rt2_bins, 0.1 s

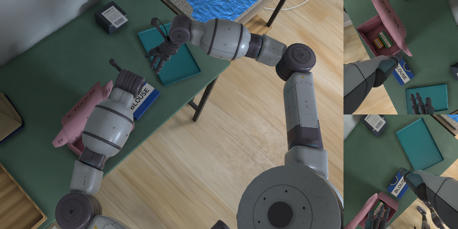R 793 -228 237, -6 85 -52, 19 -50 -84, 35, tips 72 128 92, 37 178 120, 6 190 126. L 791 -182 237, 20 -82 -54, -4 -55 83, 35, tips 72 -128 92, 37 -178 119, 6 -190 126. Base. Camera 312 320 1509, 20 -35 -91, -71 -70 11

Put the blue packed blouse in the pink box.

0 129 128 120 128 128 128 178 128 128 128 128 128 128 128 128 128 129 128 120 128 128 128 180 128 128 128 128 128 128 128 128 128 128 128 128
